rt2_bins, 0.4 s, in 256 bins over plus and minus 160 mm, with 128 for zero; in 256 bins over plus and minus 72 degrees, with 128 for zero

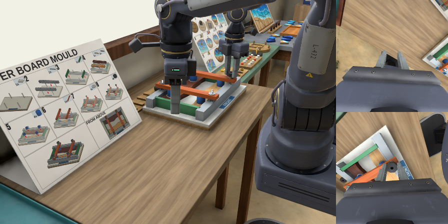R 373 -214 106, 0 0 -100, -90 43 0, 29. L 331 298 192, 0 0 -100, 48 -88 0, 31. Base. Camera 5 892 515, 45 -77 -45, -86 -50 0

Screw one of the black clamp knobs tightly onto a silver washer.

0 128 128 128 128 128 77 255 128 128 128 128 128 128 184 128 128 128
